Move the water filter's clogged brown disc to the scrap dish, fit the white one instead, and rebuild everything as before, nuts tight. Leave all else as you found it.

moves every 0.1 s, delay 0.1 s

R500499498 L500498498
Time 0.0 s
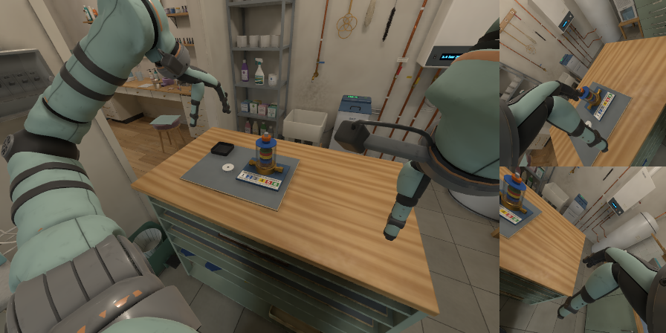C536 R546549292500600500567500575081t513490603i518589604m503590605e592502231 L474540355500600499433500425081t513510603i518411604m503411605e403541321 E542535

B502503502
B506511508
B512522517
B517533525
B522542531
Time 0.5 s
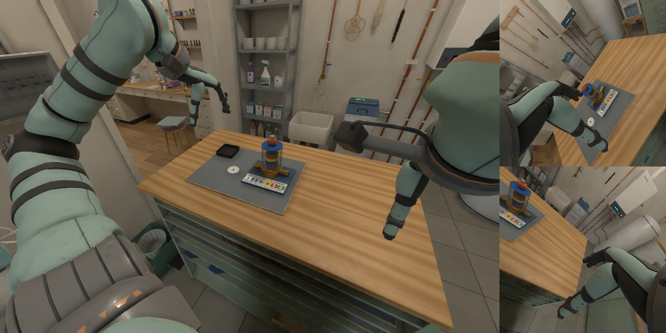C536 R546549293499600500567500575081t513490603i518589604m503590605e592502232 L474539356500600500433500425081t513510603i518411604m503411605e403542323 E542535

B526550536
B528554539
B528556540
B527555540
B526552538
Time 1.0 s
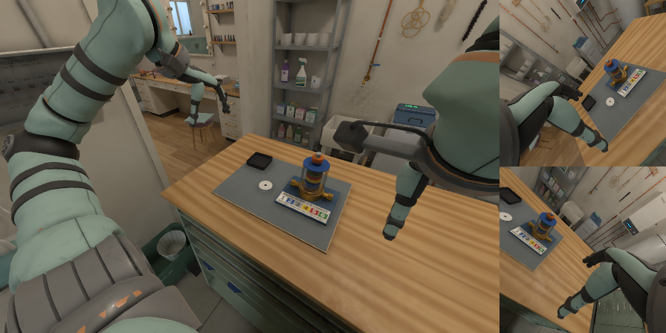C537 R546550292500600499567501575081t513490603i518589604m503590605e593502226 L474541355500600499433499425081t513510603i518411604m503411605e405541318 E542535

B524546535
B520539529
B516530522
B511519514
B505508506
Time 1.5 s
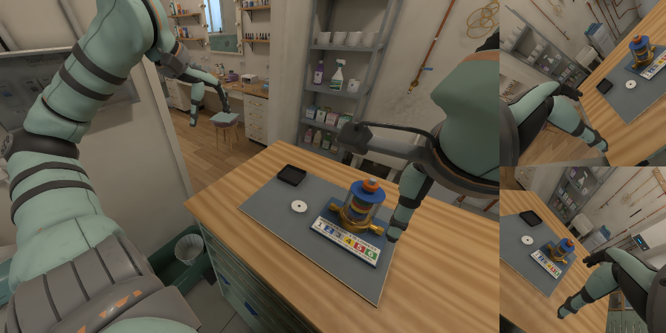C537 R547549291500600499567501575081t513490603i518589604m503590605e594502227 L475541354500600499433499425081t513510603i518411604m503411605e405541318 E542535

hold
hold
hold
hold
hold
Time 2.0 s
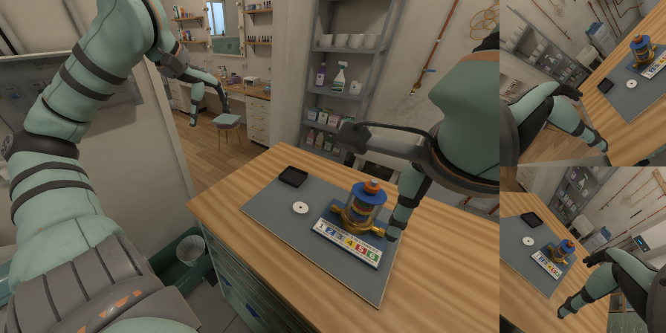C536 R546549292500600500567500575081t513490603i518589604m503590605e592502232 L474540355500600500433500425081t513510603i518411604m503411605e402541323 E542535

hold
hold
hold
R501499496 L501498496
R501504498e496499499 L500503498e500505500
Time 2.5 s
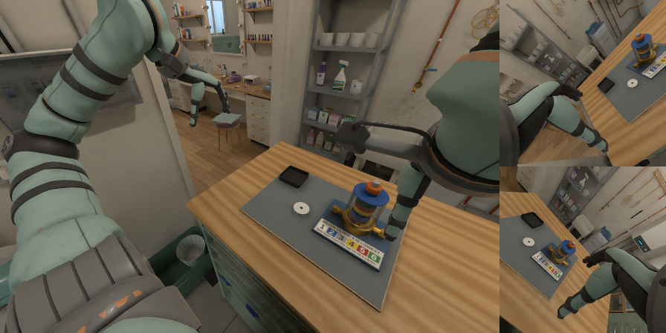C537 R547549292500600500567500575081t513490603i518589604m503590605e592502231 L474540355500600499433500425081t513510603i518411604m503411605e403541321 E542535

R500512500e494500496 L500511500e501513501
R500519501e495506496 L500520501e502521503
R501523501e496511498 L501524501e502525503
R501524499e498513500 L501524499e502526503
R500520497e498513500 L501519497500500500500e502524503
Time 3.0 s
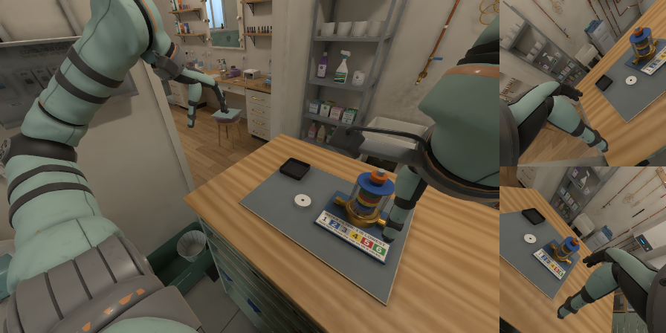C538 R544551290500600499567501575081t513490603i518589604m503590605e588495227 L472542353500600499433499425081t513510603i518411604m503411605e400541319 E542535

R500516496500500500500e498513500 L500516496e502522503
R499515496e498513500 L499515497e502522503
R499509497e497511498 L498509497e503517503
R499501498e496504497 L498501497
hold
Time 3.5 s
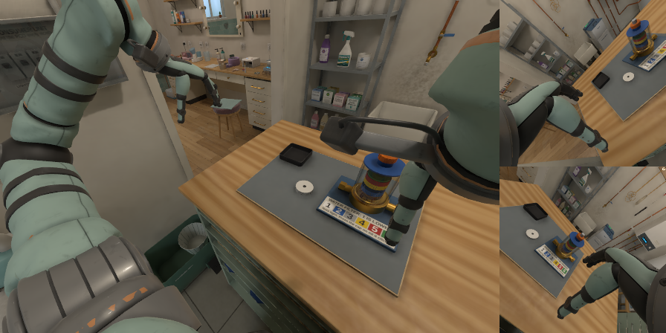C539 R540547285500600499566501575081t513490603i518589604m503590605e583490223 L467538348500600499434499425081t513510603i518411604m503411605e397541316 E542535

hold
hold
R500500498
E496499
E477497
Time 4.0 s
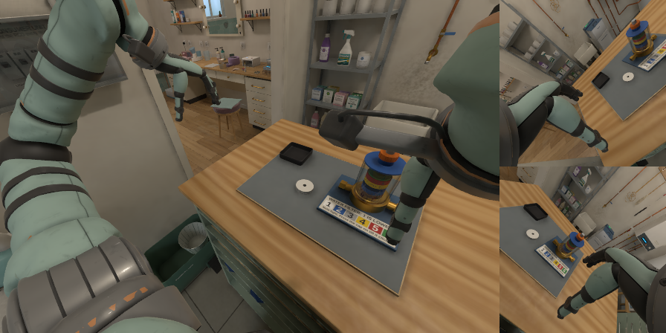C539 R540547285500600499566501575081t513490603i518589604m503590605e583490222 L467538348500600499434499425081t513510603i518411604m503411605e398541316 E542534

E446492
E414487
E391483
E384482
E396484
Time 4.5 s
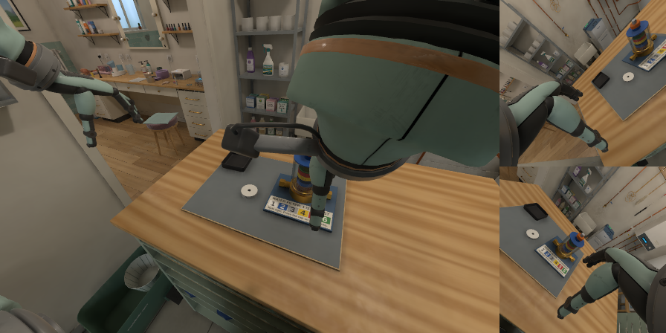C538 R516548296500600499534501594081t513490603i518589604m503590605e579491253 L425538327500600499466499406081t513510603i518411604m503411605e372542272 E520531

E424489
hold
hold
hold
hold
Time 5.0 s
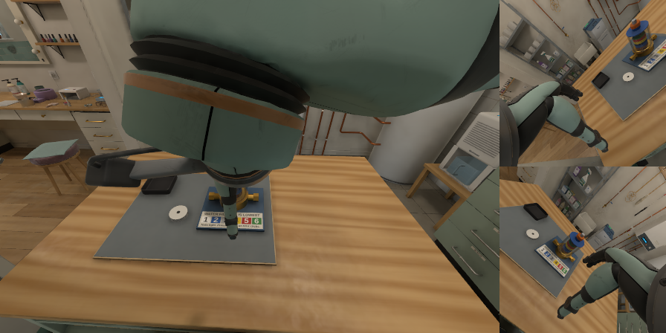C535 R493549297500600499502501600081t513490603i518589604m503590605e567492277 L397539298501600499498499400081t513510603i518411604m503411605e365543229 E502528

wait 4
R500500498499500501500
R499503496496499503500e501501501
R497507494493499505500e503502502
R495509491490499508500e505504504
R492510488487500511500e507506505
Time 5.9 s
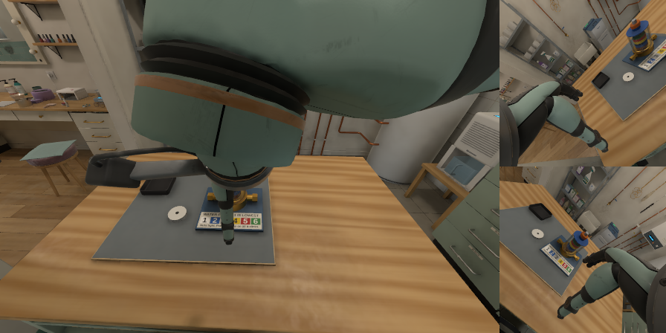C535 R492551296496600494501507600081t513490603i518589604m503590605e567492278 L397540298501600499498499400081t513510603i518411604m503411605e365543228 E501528

R487508485483502516500e508507505
R482504481478505521500e509509506
R477497479474509525500e510509506
R473490479470512528500e511511507
R471480481466516531500e513513508
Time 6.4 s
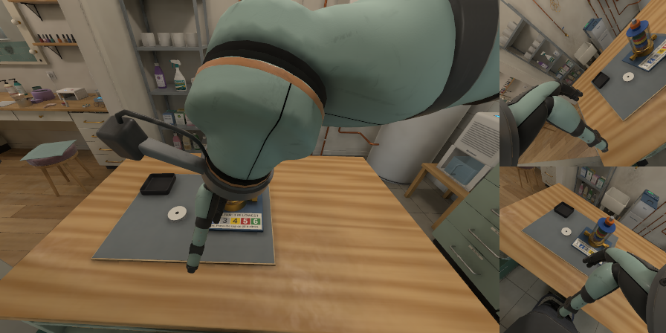C535 R482554286463584461500542591081t513490603i518589604m503590605e572496280 L397540298501600499498499400081t513510603i518411604m503411605e365543228 E501528

R471469489462520534500e515514508
R472458500459525536500e515514507
R477450515455529537500e516516507
R486445533452533538500e518518507
R498446553450537538500e517517506
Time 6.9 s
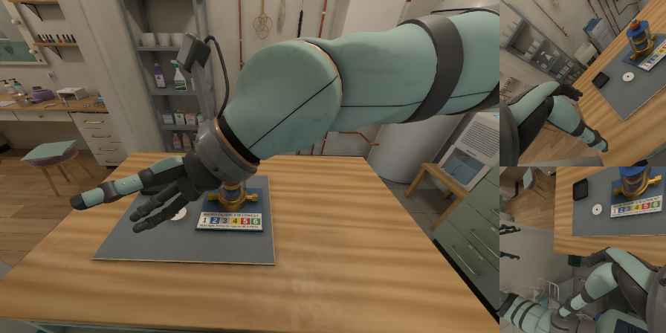C535 R464533284411506454484589542081t513490603i518589604m503590605e579503284 L397540298501600499498499400081t513510603i518411604m503411605e364543228 E501528

R514453569449540538500
R531466583448543538500
R548483590448545538500e517519504
R560494589446545539500e514520505
R567501581444542542500e510516504
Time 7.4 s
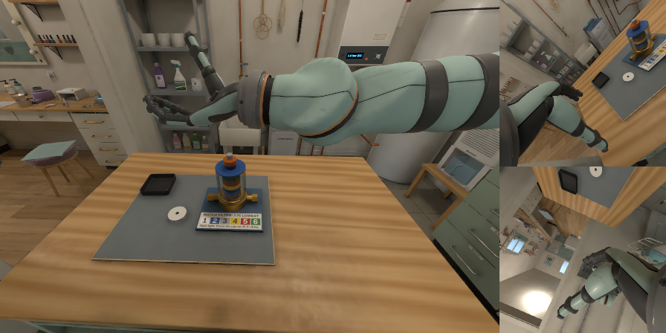C535 R475511327436445554430570489081t513490603i518589604m503590605e589512286 L397540298501600499498499400081t513510603i518411604m503411605e364543228 E501528

R568508567445539546500
R566514551447538549500
R562522536450536549500
R556527523454534547500e504513504
R548529511458533543500e503514505
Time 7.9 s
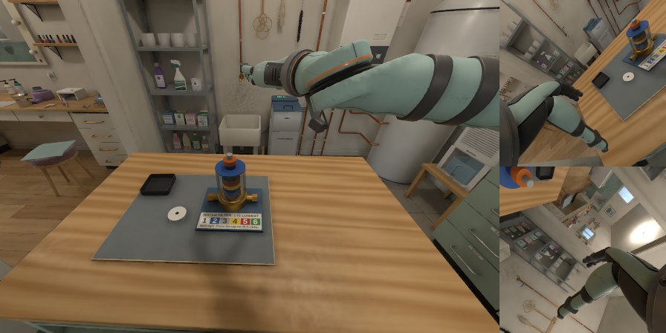C535 R513520363521519596403489523081t513490603i518589604m503590605e594519287 L397540298501600499498499400081t513510603i518411604m503411605e364544228 E501528

R539529501462532538500e502511504
R531525494466529533500e501508503
R525522489470526529500e503509502
R520518487473523524500e501508503
R516513487477520519500e502506501
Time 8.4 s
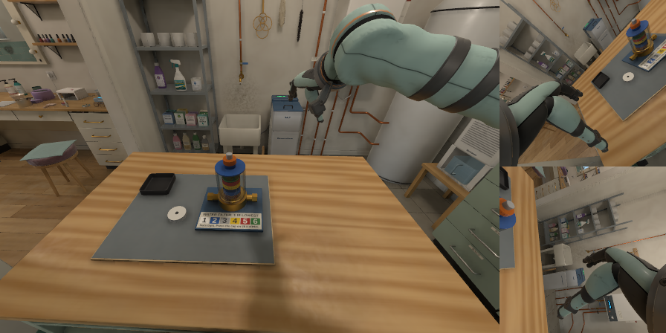C535 R533538362522589540452474584081t513490603i518589604m503590605e596525288 L397540298501600499498499400081t513510603i518411604m503411605e364543228 E501528

R512510487481516515500e501504501
R509506489485512511500e500505502
R507504491488509508500e501505501
R504502493492506505500e501503500
R503500496497503502500e499500501
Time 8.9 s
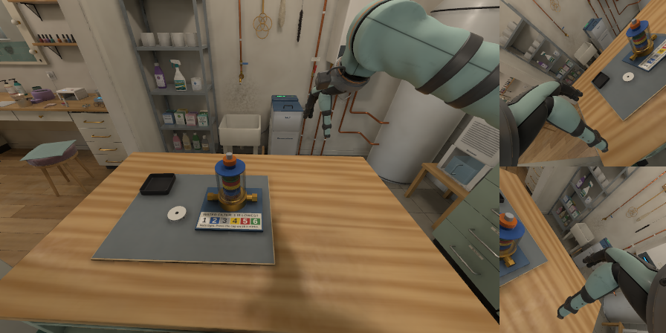C535 R538544355502600503482497598081t513490603i518589604m503590605e597527288 L397540298501600499498499400081t513510603i518411604m503411605e364543228 E501528

R501499498499501501500e500501500
Re499501501
hold
hold
hold
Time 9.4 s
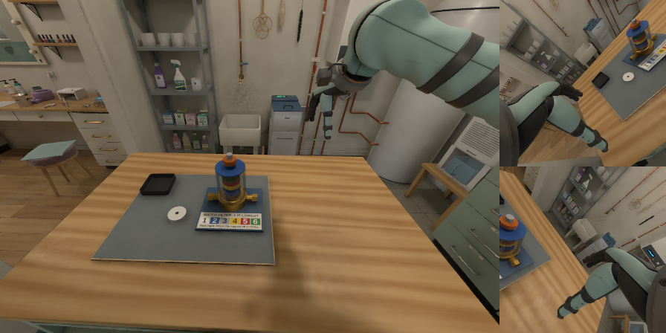C535 R538545354500600500485500599081t513490603i518589604m503590605e597528288 L397540298501600499498499400081t513510603i518411604m503411605e364543228 E501528

hold
R502497498
hold
R502498498
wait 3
Rm500498500
Ri498500500m500483498
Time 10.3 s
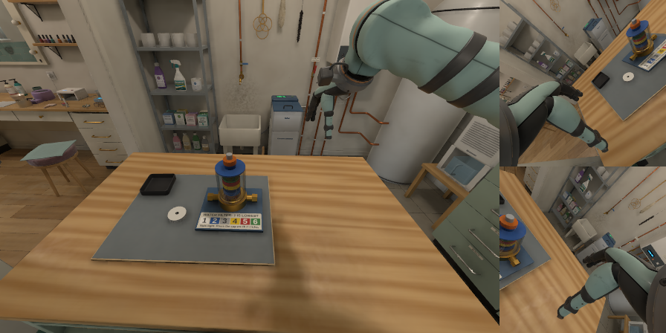C535 R538544354500600500485500599081t513490603i518589604m503590605e598527288 L397540298501600499498499400081t513510603i518411604m503411605e364544228 E501528

Ri496500500m500460486
Ri496500500m501453466
Ri497500500m502467462
Rm501487472
Rm501497488
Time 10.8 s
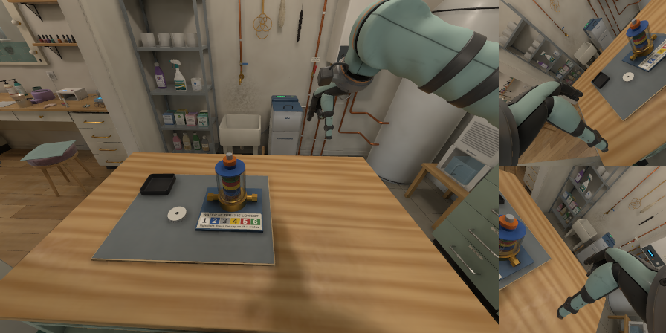C535 R538544354500600500485500599061t513490603i513589604m505538570e598527288 L397540298501600499498499400081t513510603i518411604m503411605e364544228 E501528

Rm500499496
hold
Le500502503
Le500505509
Le499510512
